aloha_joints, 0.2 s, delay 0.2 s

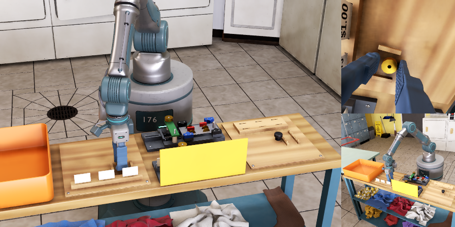R joints 14 39 95 -2 49 -111, 583 -139 824, -7 0 -100, -99 -15 7, 34. Torso joints 93. Base. Camera 1927 -116 1725, -87 9 -48, 10 99 0
[0.237, 0.687, 1.658, -0.028, 0.863, -1.939, 0.38, 0.093, 0.000, 0.000, 0.000]

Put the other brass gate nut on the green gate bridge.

[0.236, 0.694, 1.658, -0.029, 0.853, -1.938, 0.38, 0.093, 0.000, 0.000, 0.000]
